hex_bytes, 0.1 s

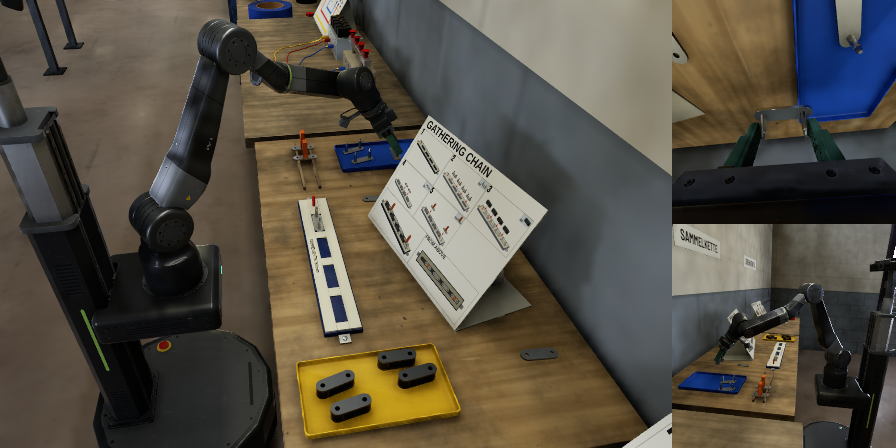R 174 696 1287, 53 85 7, -13 0 99, 57. Base. Camera 793, 0 61 79, 100 0 0

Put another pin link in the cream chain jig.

89370A79180080080092F800800800
